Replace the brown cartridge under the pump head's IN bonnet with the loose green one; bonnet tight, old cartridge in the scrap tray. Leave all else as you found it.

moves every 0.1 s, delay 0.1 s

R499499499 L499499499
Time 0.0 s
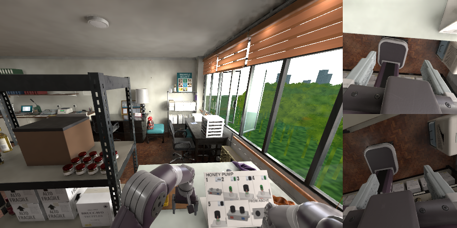C515 R578653308500600501600500493094e553549264 L515658355500600499600500492094e482566304 E504515

R499497499 L499497499
R499491499e500492500 L499491499e500492500
R499483499e500483500 L499483499e500483500
R499477498e500478500 L499477498e500478500
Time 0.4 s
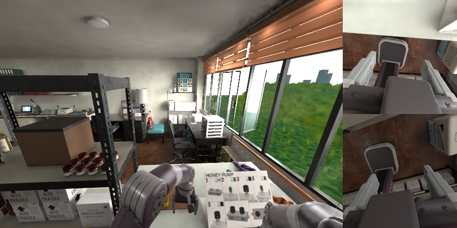C515 R577653308500600500600500493094e552550264 L515658355500600499600500492094e481567304 E504515

R499472499e498477497 L499473498e499477499
R499473499e499478497 L499473499e499477499
R499478499e500479500 L499477499e500479500
R499479499e500479501 L499479499e500480500
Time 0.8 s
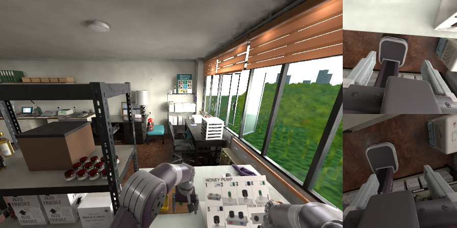C515 R578652309500600501600500493094e552548263 L515657355500600499600500492094e481566304 E504515

R499479499e500479500 L499479500e500480500
R499479499e500479500 L499479499e500479500
R499479499e500479500 L499479499e500479500
R499482498e501479502 L499482499e501480501
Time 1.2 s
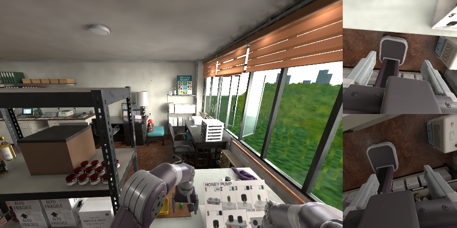C515 R578652308500600501600500493094e552550263 L515657355500600499600500492094e481567304 E504515

R499488498e502484504 L499489499e501485502
R499495499
hold
hold
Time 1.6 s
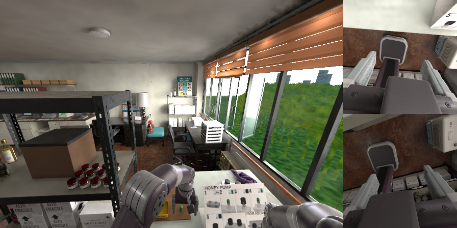C515 R578654308500600500600500493094e553549264 L515659355500600499600500492094e482567305 E504515

hold
L498498498
E494503
E476512
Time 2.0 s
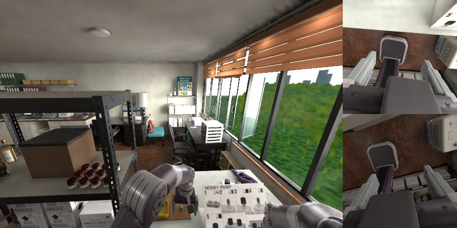C515 R577653309500600501600500493094e552549265 L514658355500600499600500493094e481566304 E503516

E447527
E413543
E384558
E362569
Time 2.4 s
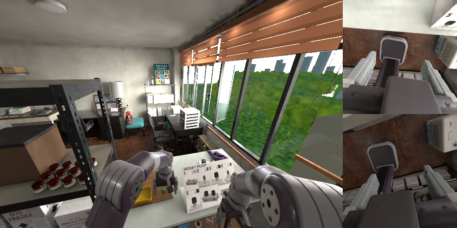C524 R548650330500600501597500524094e538545280 L474655354500600499597500524094e458563296 E486524

E351575
E350575
E361569
E383558
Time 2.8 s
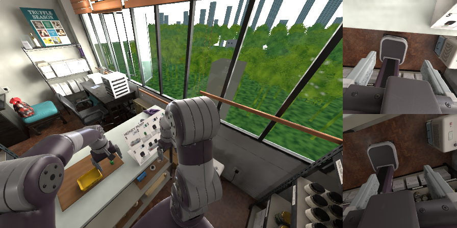C540 R485643343500600501569500573094e503539295 L409649324500600499569500572094e427556266 E453541

E413543
E448526
hold
hold
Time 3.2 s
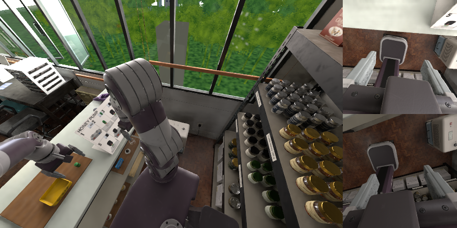C551 R445640332500600500538500593094e479535295 L381645288501600499539500592094e419553240 E432551

hold
hold
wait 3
B499498503
L501499499 B499495509
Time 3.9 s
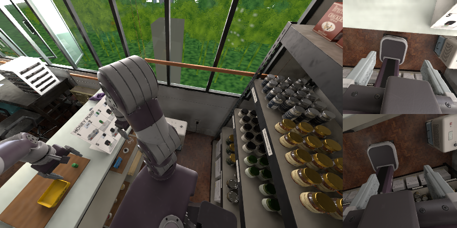C551 R443640332500600500536500593094e478535295 L380645285501600499537500593094e419553239 E431552

B498492517
B497488524
B496484530
B495481536
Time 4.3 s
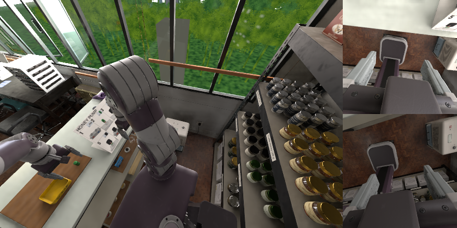C551 R443640332500600501536500593094e478535296 L380645286501600500537500593094e420553239 E431552

B494478542
B494474548
B494471554
B493469559
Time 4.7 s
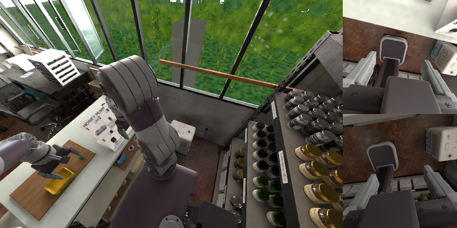C551 R443639332500600501536500593094e478535297 L380645286501600500537500593094e419553239 E431552

B492467564
B492464568
B492462572
B492460576
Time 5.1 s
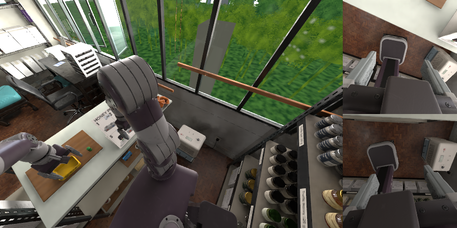C551 R443639332500600501536500593094e478535297 L380645286501600500537500593094e420553239 E431552

B491459579
B491458581
B491457582
B491455584
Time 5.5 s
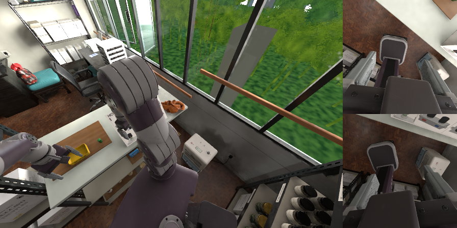C551 R443640332500600501536500593094e477535297 L380645286501600500537500593094e420553239 E431552

B491455585
B491455585
B491456584
B491456583
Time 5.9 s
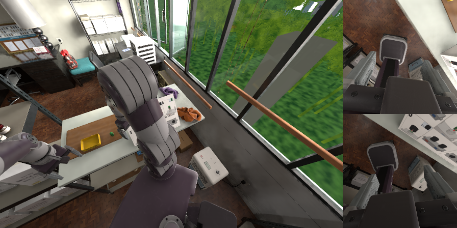C551 R443640332500600500536500593094e477535297 L380645286501600500537500593094e420553239 E431552

B491457581
B491458579
B491460577
B492461574
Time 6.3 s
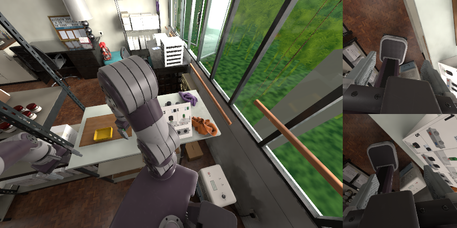C551 R443640332500600500536500593094e478535295 L380645286501600500537500593094e418553239 E431552

B492463570
B492466566
B493468561
B494470556
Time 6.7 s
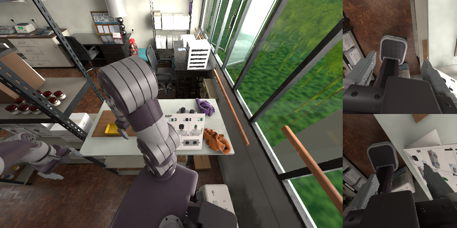C551 R443640332500600500536500593094e478535294 L380645285501600499537500593094e418553238 E431552

B494473551
B494477545
B495480539
B496483533
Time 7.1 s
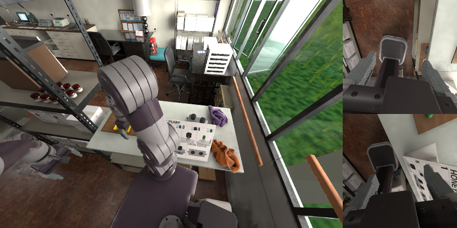C551 R443640331500600500536500593094e477535295 L380645285501600499537500593094e419553238 E431552

B496486526
B497490519
B498494512
B499497506
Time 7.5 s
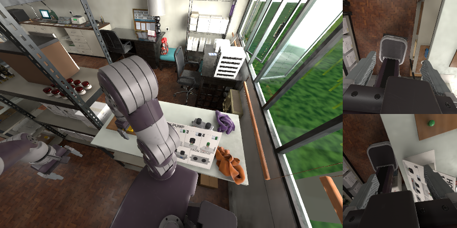C551 R443640331500600500536500593094e478535294 L380645285501600499537500593094e418553238 E431552

hold
hold
hold
hold
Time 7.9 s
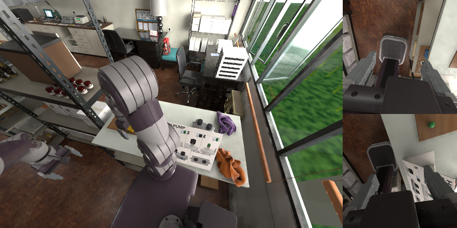C551 R443640332500600500536500593094e478535295 L380645286501600500537500593094e419553239 E431552

R511499504500504500468
R522500509500509500500
R531500514500513500500
R537500517500516500500
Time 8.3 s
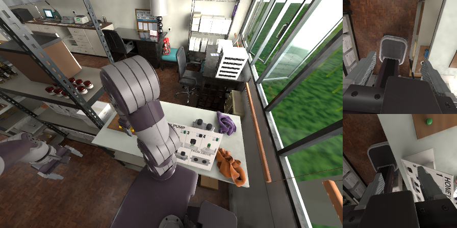C551 R448640334499600500542500591062e480535295 L380645286501600499537500593094e419553239 E431552

R540500518500517499500
R542500519501518499500
R543500520501518499500
R543501520500518499500
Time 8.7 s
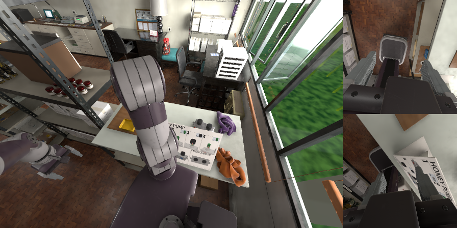C551 R464640342499600500563501577062e483535296 L380645286501600499537500593094e418553239 E431552

R543501520500518498500
R543500520501518498500
R542500520501518498500
R542501520500518499500
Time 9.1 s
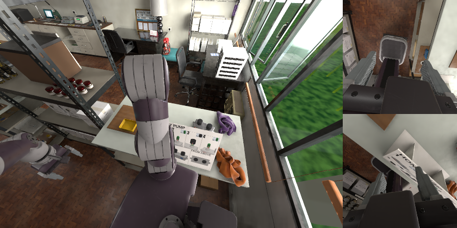C551 R484641353499600500583501555062e487536303 L380645286501600499537500593094e418553239 E431552

R543501520500518499500
R543501520501518498500
R542503519501518498500
R541505519500518499500
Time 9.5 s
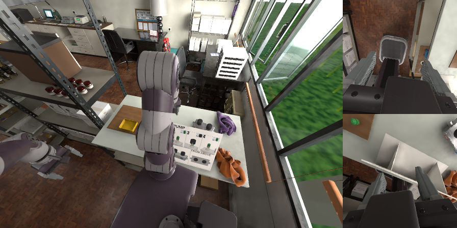C551 R500641360499600500594501534062e491538310 L380645286501600499537500593094e418553239 E431552

R540508518500518499500
R538512517500519498500
R536515516501519498500
R535517515501518499500
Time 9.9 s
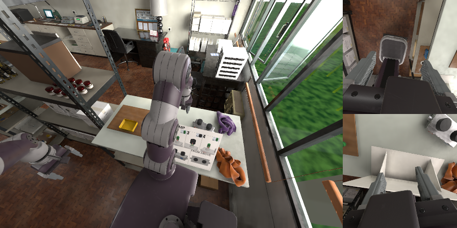C551 R517645369499600499600501507062e499543320 L380645285501600500537500593094e418553238 E431552

R534519514501518499500
R533521514500518499500
R533521514500518499500
R533522514501518499500
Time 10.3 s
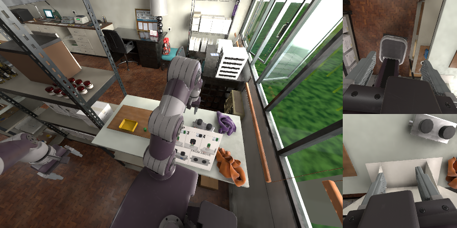C551 R533655376499600499597501477062e511553331 L380645285501600500537500593094e418553238 E431552

R533522514501518499500
R532522514501518499500
R530524513501518499500
R526527511500518499500
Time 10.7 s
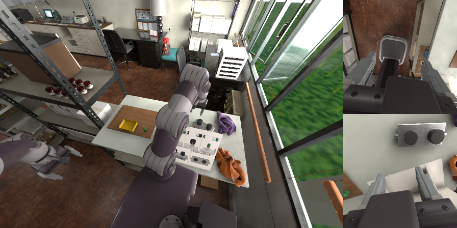C551 R547665383499600500588500452062e520565338 L380645285501600500537500593094e418553238 E431552

R522534509500517499500
R518539508501515499500
R513538505501513499500
R508533503501510499500
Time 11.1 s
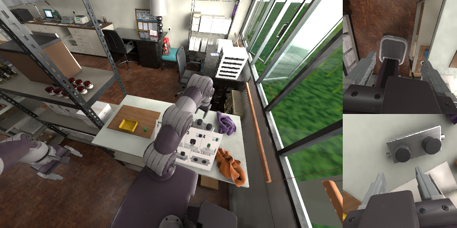C551 R556680387499600499574500432062e527579344 L380645285500600500537500593094e418553238 E431552

R504526501501507499500
R502518500501505499500
R501509500501503500500
hold
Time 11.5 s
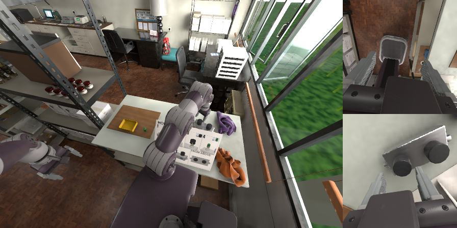C551 R558690388500600500567500425062e529586346 L380645285501600499537500593094e418552238 E431552

hold
hold
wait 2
R500498498
hold
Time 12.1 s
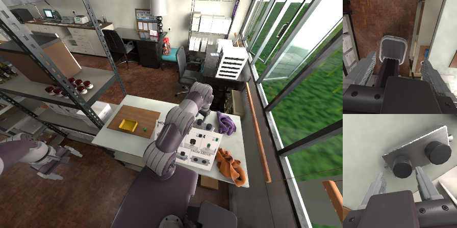C551 R558690388500600500566500425062e529586346 L380645285500600499537500593094e418553238 E431552

hold
R499499499
hold
R500500499
R500507498
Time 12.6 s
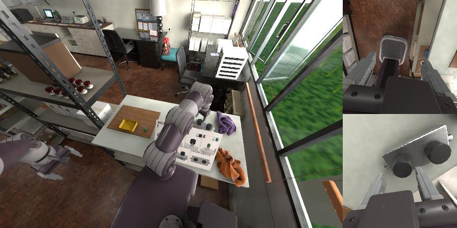C551 R558690388500600500566500425062e529586346 L380645285500600499537500593094e418553238 E431552

R500514497
R501519497500500499500
R501521497
R500519497
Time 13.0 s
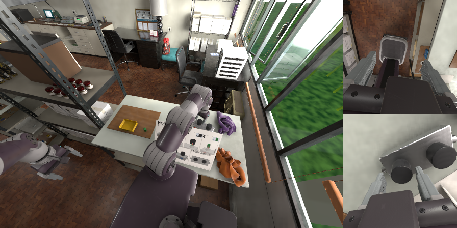C551 R558698387500600500566500425062e530592347 L380645285500600499537500593094e418553238 E431552

R500514497
R500507498
R500503498
hold
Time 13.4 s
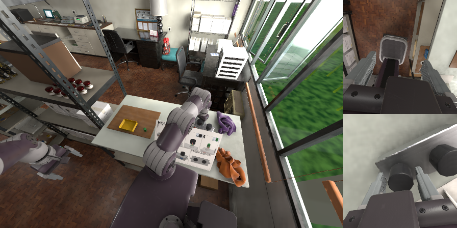C551 R558703386500600500566500425062e530595347 L380645285500600499537500593094e418553238 E431552

hold
hold
R500499500500499500460
R500499500500495500460
R500499499500477500460
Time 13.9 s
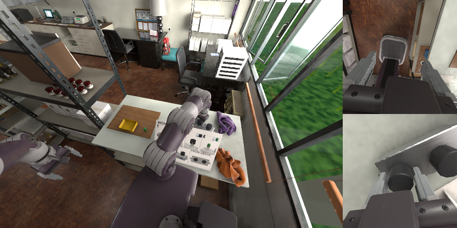C551 R559703386500600500567500426044e530595348 L380645285500600499537500593094e418553238 E431552

R500499500500459500490
R499499500500450500490
R499499500501448500490
R499498500500448501500
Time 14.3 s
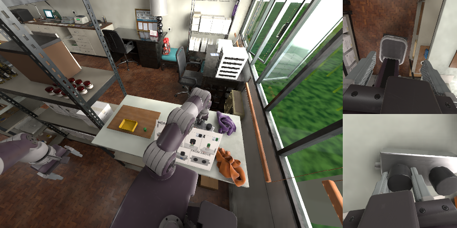C551 R559703387501600500597499477044e530596348 L380645285500600500537500593094e418553238 E431552

R499498500500448501500
R499498500500449501500
R498498500500449501500
R498498500500449501500e502498502 Le500501501
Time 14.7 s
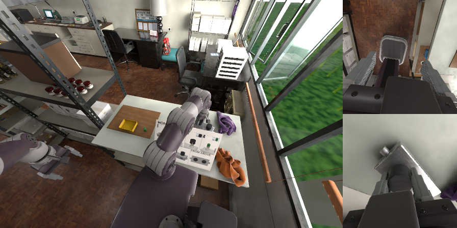C551 R559703387501600500580499560044e530595348 L379644285500600499537500593094e418553238 E431552

R498498500500449501500
R498498499500449501500
R498498499500448501500
R498498499500448501500
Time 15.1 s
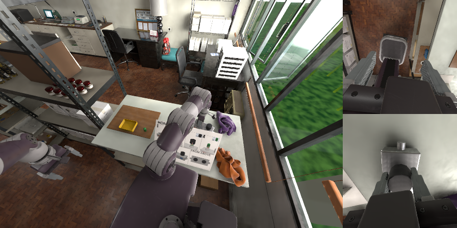C551 R559703387501600501515499599044e530594348 L379644285500600500537500593094e418553238 E431552

R498498499499449501500
R498497499499449501500
R498497499499452501500
R498497499499470501500
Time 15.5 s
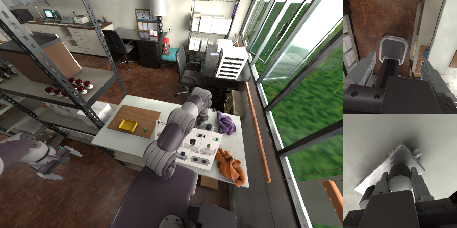C551 R559703387501600501443500582044e530594348 L379644285500600499537500593094e418553238 E431552

hold
hold
R498497499500500500500
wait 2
R499497499500502500514
